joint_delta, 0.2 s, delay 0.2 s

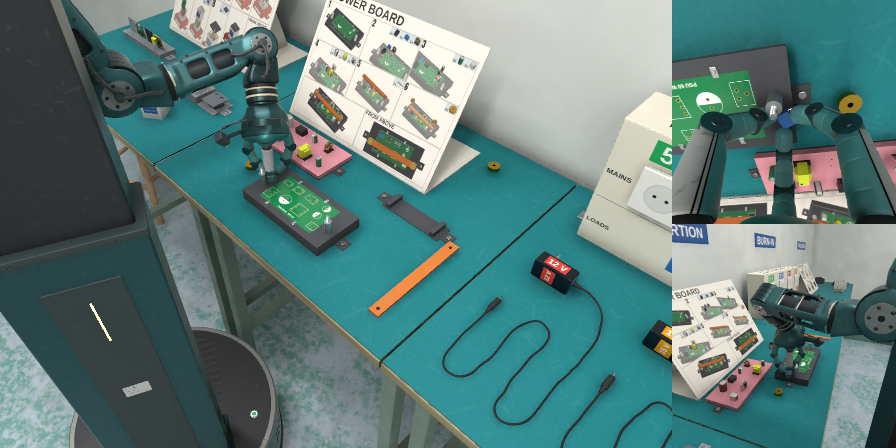R joints 79 13 82 -38 -110 -73, 85 -351 38, 0 -1 -100, 97 -25 0, 16, tips 0 -16 151, 14 8 152, -14 8 151. Torso joints 822. Base. Camera -782 -189 754, 67 -23 -71, -34 -94 -2

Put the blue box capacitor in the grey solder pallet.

R500499517498487489485t500504498i493495496m506496497
